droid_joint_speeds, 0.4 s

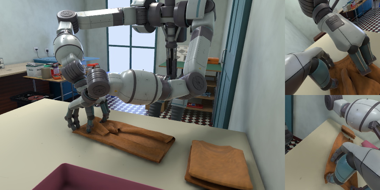R joints 93 42 -116 96 119 -35 -65, 589 -100 844, 0 -1 -100, -8 100 -1, 49, tips 21 23 154, 30 92 155, 6 92 155. L joints 50 10 -40 75 59 -77 -51, 700 -85 845, 0 0 -100, -9 100 0, 49, tips 21 -23 153, 30 -92 155, 6 -92 154. Torso joints 552. Base. Camera 1207 520 1245, -82 -49 -31, -52 85 3

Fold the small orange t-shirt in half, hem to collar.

[0.00, 0.00, 0.00, -0.01, 0.00, 0.00, -0.01, 0.59, 0.000, 0.000, 0.000, 0.000, 0.000, 0.000, 0.000, 0.003, -0.001, 0.00, 0.00, 0.00, -0.02, 0.00, 0.02, -0.02, 0.59, 0.000, 0.000, 0.000, 0.000, 0.000, 0.000, 0.000, 0.000, 0.000, -0.001, 0.000, 0.000, 0.000]
